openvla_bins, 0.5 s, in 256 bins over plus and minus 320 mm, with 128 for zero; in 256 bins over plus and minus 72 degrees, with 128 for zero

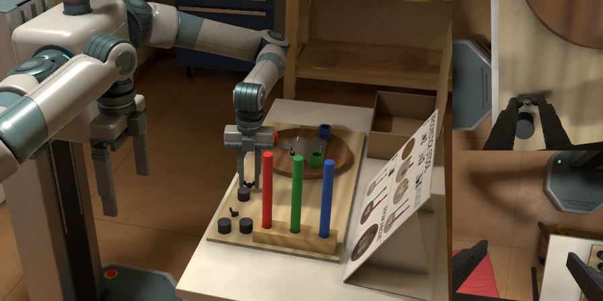R -184 70 1120, 2 86 50, 30 -48 82, 128. L 64 87 1661, 2 87 50, 99 3 -10, 31. Base. Camera 944, -2 -87 -50

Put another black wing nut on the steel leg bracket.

128 128 128 128 128 128 255 148 98 130 126 69 94 1 128 128 128
